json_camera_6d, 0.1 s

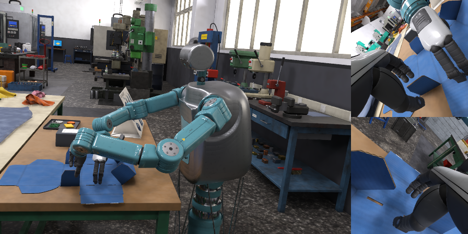R -304 245 1359, -9 98 17, 6 18 -98, 54, tips 15 12 124, 21 81 125, 4 82 125. L -379 196 1277, -28 87 41, 39 50 -78, 45, tips 15 -17 124, 21 -77 126, 4 -77 126. Base. Camera 577, 9 -98 -20
{"right": {"position": [-0.304, 0.245, 1.359], "rotation": [0.994, 0.077, 0.072, 0.058, 0.180, -0.982], "gripper": 0.054, "thumb": [0.015, 0.012, 0.124], "index": [0.021, 0.081, 0.125], "middle": [0.004, 0.082, 0.125]}, "left": {"position": [-0.379, 0.196, 1.277], "rotation": [0.878, 0.059, 0.475, 0.387, 0.498, -0.776], "gripper": 0.045, "thumb": [0.015, -0.017, 0.124], "index": [0.021, -0.077, 0.126], "middle": [0.004, -0.077, 0.126]}, "base": [0.000, 0.000, 0.000]}

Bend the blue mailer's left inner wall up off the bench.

{"right": {"position": [-0.304, 0.245, 1.359], "rotation": [0.994, 0.077, 0.073, 0.058, 0.181, -0.982], "gripper": 0.054, "thumb": [0.015, 0.012, 0.124], "index": [0.021, 0.081, 0.126], "middle": [0.004, 0.081, 0.125]}, "left": {"position": [-0.355, 0.200, 1.246], "rotation": [0.805, -0.034, 0.593, 0.522, 0.518, -0.678], "gripper": 0.066, "thumb": [0.015, -0.007, 0.124], "index": [0.021, -0.086, 0.126], "middle": [0.005, -0.087, 0.126]}, "base": [0.000, 0.000, 0.000]}
